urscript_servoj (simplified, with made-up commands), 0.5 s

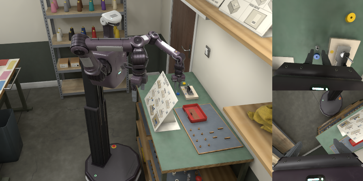R joints -1 146 17 104 -84 57 117, 396 -347 496, 0 0 -100, 0 100 0, 110. L joints 81 70 -108 80 -63 1 39, 444 478 56, 0 0 -100, 88 47 0, 26. Torso joints 845. Base. Camera 792 -1378 1238, -31 78 -55, 93 36 -1
right: servoj([-0.0166, 2.5470, 0.2949, 1.8178, -1.4578, 0.9956, 2.0464])
right: rq_move(0)
left: servoj([1.4087, 1.2281, -1.8881, 1.4041, -1.0961, 0.0200, 0.6833])
left: rq_move(194)
set_torso([0.845])
set_base([0.000, 0.000, 0.0000])

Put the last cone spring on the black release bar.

left: servoj([1.3275, 1.1744, -1.8989, 1.3332, -1.0091, 0.0310, 0.6777])
